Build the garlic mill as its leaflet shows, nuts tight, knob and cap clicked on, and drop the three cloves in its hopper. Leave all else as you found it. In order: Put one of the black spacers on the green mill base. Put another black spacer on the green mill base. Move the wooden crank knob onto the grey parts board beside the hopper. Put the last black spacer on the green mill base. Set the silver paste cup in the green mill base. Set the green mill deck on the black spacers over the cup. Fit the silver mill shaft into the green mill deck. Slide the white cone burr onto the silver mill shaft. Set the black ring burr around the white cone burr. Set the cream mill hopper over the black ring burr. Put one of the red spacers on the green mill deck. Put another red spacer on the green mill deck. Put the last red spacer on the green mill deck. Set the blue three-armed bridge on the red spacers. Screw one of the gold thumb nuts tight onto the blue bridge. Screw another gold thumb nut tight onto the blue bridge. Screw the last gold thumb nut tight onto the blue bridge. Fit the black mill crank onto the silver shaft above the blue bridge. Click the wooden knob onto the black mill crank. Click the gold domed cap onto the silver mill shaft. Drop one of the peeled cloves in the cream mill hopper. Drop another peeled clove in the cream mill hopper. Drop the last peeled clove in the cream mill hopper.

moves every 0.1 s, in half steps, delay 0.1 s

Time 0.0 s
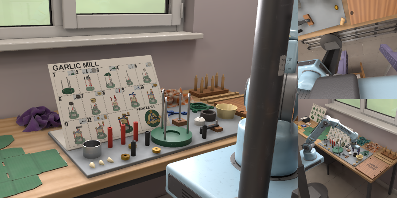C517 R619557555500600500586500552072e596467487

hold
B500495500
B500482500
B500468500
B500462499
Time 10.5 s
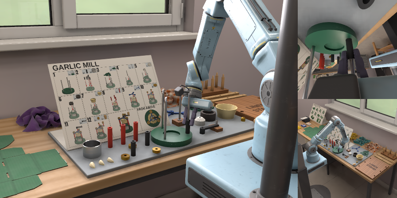C517 R533603525477587456589500455015e561486516

R500500500500500500510
R500500500500500500507
hold
hold
hold
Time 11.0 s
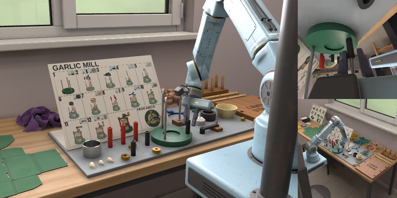C517 R533603525477587456589500455022e561486516

hold
hold
hold
hold
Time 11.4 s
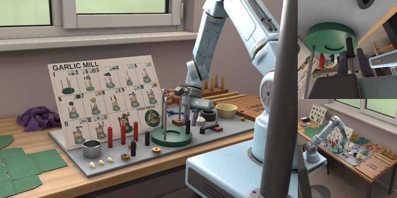C517 R533603525477587456589500455022e561486516

hold
R500480500
R500454500
R498426500
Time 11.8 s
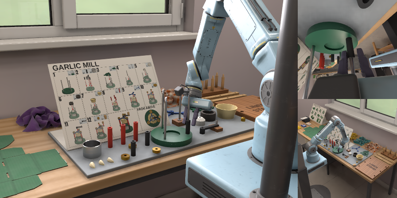C517 R533602525477587456589500455022e561484515

R497408503
R497398503
R496398499500500500506
R489412496500494500500
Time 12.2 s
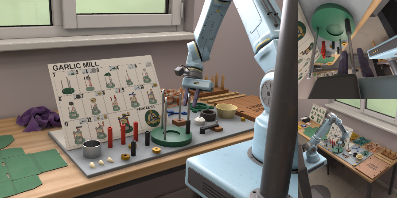C517 R533583526477587456589501455022e563473504

R477432491500486500500
R454464479498472500500
R431492468498458500500
R416508461500448498500
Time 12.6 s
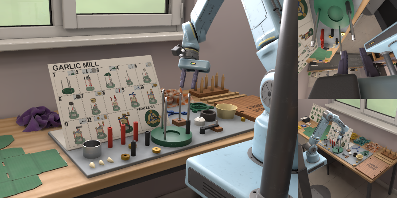C517 R527568523482587454593501465028e563466495

R410512456500442500500
R410512454500440500500
R412516456498442500500
R427526465500454500500
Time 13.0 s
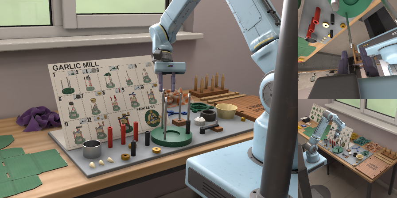C517 R509570514503587451600500506028e549471496

R445540475500466500500
R470564486500480500500
R489588496
R500600500
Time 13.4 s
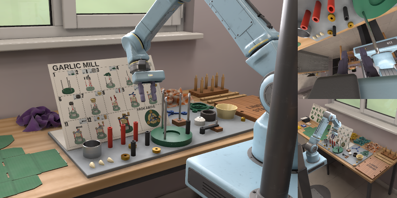C517 R496579508517587453594499533028e537480498

R500592500e480554537
R500570500e486544530
R500544502e489528517
R502522500e493514506
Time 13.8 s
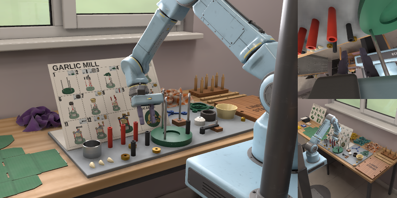C517 R496598508517587453594500533028e532491506

hold
R500500500
hold
hold
hold
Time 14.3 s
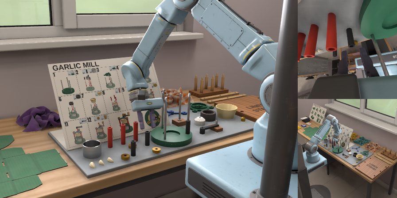C517 R496601508517587453594500533028e531493506

hold
R502516502
R502532502
R502536502
R500530500
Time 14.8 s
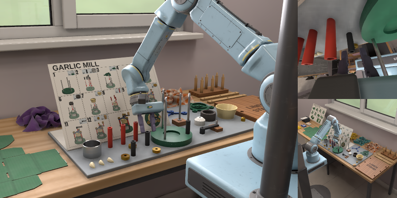C517 R496605509517587453594499533028e530495507

R502518500
R502504502
R504500501
R502500502500500500483
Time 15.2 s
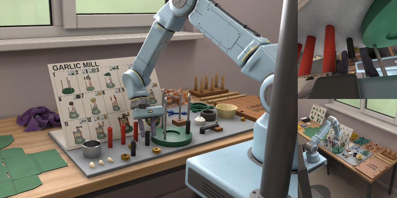C517 R497608509517587453594500533028e529498509

hold
hold
hold
hold
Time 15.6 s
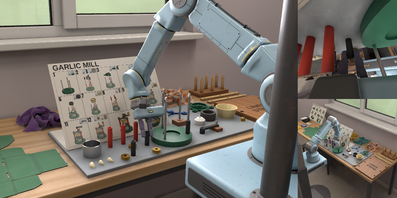C517 R497608509517587453594500533014e529498509

hold
R500480500500500500496
R500454500
R503426505500504500500
R507412513498508500500
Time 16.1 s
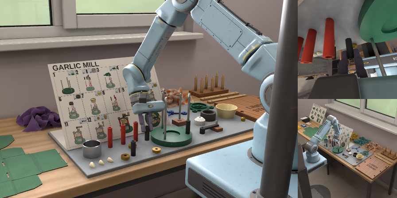C517 R497602509517587453595500533014e531494507

R513404524498516500500
R522406536500526500500
R529416549500534500500
R533420558500540500500
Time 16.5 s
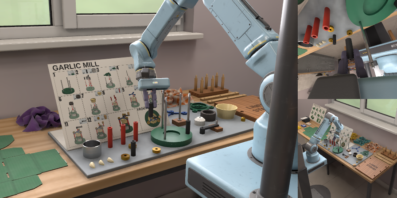C517 R501581515509587451598500518014e540482503

R536428562498542500500
R537430564500542500500
R534432560500542500500
R533438556500540500500
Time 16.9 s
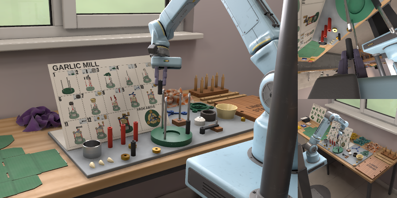C517 R509565529493587451599500486014e551475501

R526466545498530500500
R520494536500524500500
R511520520500514500500
R504528507
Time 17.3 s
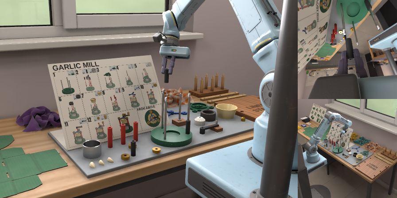C517 R514560538482587453594500465014e557472501

R500520502
R500508500
hold
hold
